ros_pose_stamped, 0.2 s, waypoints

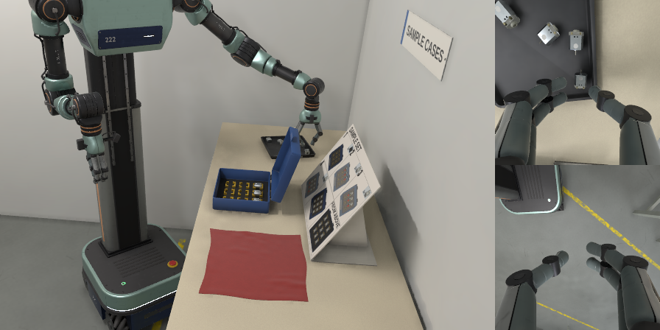R 355 -235 127, 0 0 -100, 100 1 0, 23, tips 0 -21 145, 12 20 147, -12 20 147. L 393 634 59, 0 0 -100, 56 83 0, 29, tips 0 24 146, 12 -22 147, -12 -22 147. Base. Camera 1599 -595 845, -70 54 -47, 58 81 5
right_pose: {position: {x: 0.3549, y: -0.2352, z: 0.1270}, orientation: {x: -0.705, y: -0.709, z: 0.000, w: 0.001}}
right_gripper: {position: 0.0232}
right_thumb: {thumb_x: 0.0000, thumb_y: -0.0206, thumb_z: 0.1455}
right_index: {index_x: 0.0115, index_y: 0.0197, index_z: 0.1466}
right_middle: {middle_x: -0.0115, middle_y: 0.0196, middle_z: 0.1466}
left_pose: {position: {x: 0.3934, y: 0.6344, z: 0.0586}, orientation: {x: 0.292, y: 0.957, z: -0.001, w: 0.002}}
left_gripper: {position: 0.0288}
left_thumb: {thumb_x: 0.0000, thumb_y: 0.0238, thumb_z: 0.1460}
left_index: {index_x: 0.0115, index_y: -0.0224, index_z: 0.1466}
left_middle: {middle_x: -0.0115, middle_y: -0.0217, middle_z: 0.1467}
base: {forward: 0.0000, left: 0.0000, turn_left: 0.000}

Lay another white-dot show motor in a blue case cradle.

right_pose: {position: {x: 0.3545, y: -0.2353, z: 0.1271}, orientation: {x: -0.705, y: -0.709, z: 0.000, w: 0.001}}
right_gripper: {position: 0.0233}
right_thumb: {thumb_x: 0.0000, thumb_y: -0.0209, thumb_z: 0.1456}
right_index: {index_x: 0.0115, index_y: 0.0195, index_z: 0.1468}
right_middle: {middle_x: -0.0115, middle_y: 0.0195, middle_z: 0.1468}
left_pose: {position: {x: 0.3934, y: 0.6346, z: 0.0522}, orientation: {x: 0.291, y: 0.957, z: 0.002, w: 0.002}}
left_thumb: {thumb_x: 0.0000, thumb_y: 0.0231, thumb_z: 0.1460}
left_index: {index_x: 0.0115, index_y: -0.0229, index_z: 0.1466}
left_middle: {middle_x: -0.0115, middle_y: -0.0216, middle_z: 0.1468}
base: {forward: 0.0001, left: 0.0000, turn_left: 0.000}
